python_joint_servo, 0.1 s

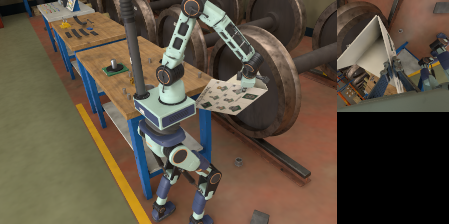R joints 72 19 20 124 36 55 148, 358 -177 1000, 35 49 -80, -59 -54 -60, 2. Torso joints 374. Base. Camera -622 -1055 1730, 42 72 -55, 83 -56 -9
arm.servo_j([1.248, 0.340, 0.348, 2.158, 0.629, 0.964, 2.581])
arm.gripper.move(0.002)
torso.move(0.374)
base.move(0.000, 0.000, 0.000)

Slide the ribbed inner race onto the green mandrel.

arm.servo_j([1.251, 0.348, 0.348, 2.152, 0.632, 0.973, 2.578])
arm.gripper.move(0.000)
base.move(-0.046, 0.003, 0.000)
